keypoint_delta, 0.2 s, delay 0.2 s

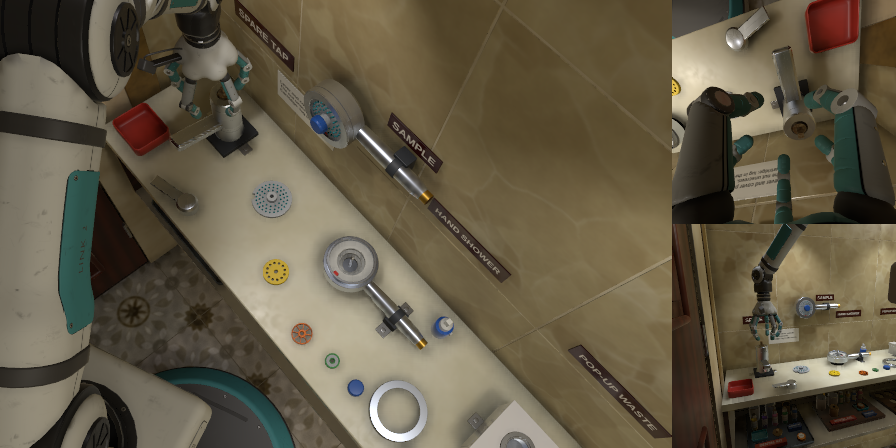R -144 879 631, 0 100 -1, 46 1 89, 84, tips 0 -50 147, 48 -16 147, 30 41 147, -29 40 147, -47 -16 147. Camera 1073, 9 92 39, 100 -10 0

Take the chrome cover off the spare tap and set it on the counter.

R513516535523501488476500515t500500500i500500500m500500500r500500500l500500500
